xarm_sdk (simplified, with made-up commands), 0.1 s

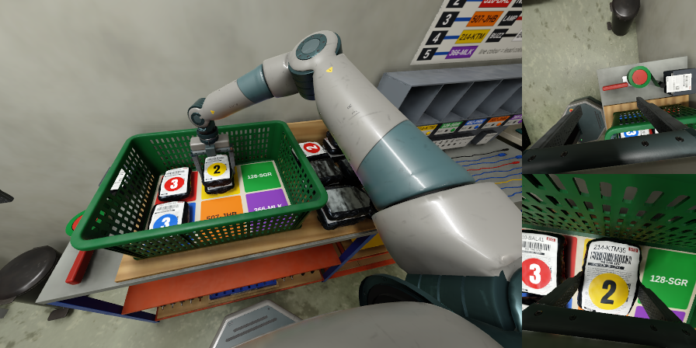R 663 -13 84, 0 0 -100, -12 -99 0, 114. L 442 437 294, 0 0 -100, 99 -12 0, 128. Base. Head -18 46. Camera 132 -23 595, 66 -22 -72, -31 -95 0
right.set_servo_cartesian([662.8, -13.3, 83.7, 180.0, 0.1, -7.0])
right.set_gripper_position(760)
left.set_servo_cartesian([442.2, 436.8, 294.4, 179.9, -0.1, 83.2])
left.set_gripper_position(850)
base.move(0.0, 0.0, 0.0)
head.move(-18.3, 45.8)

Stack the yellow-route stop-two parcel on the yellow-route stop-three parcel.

right.set_servo_cartesian([662.3, -13.9, 81.7, 179.9, 0.2, -7.0])
right.set_gripper_position(850)
left.set_servo_cartesian([442.3, 436.8, 294.4, 179.9, -0.1, 83.2])
base.move(0.0, -0.1, 0.0)
head.move(-18.1, 45.8)
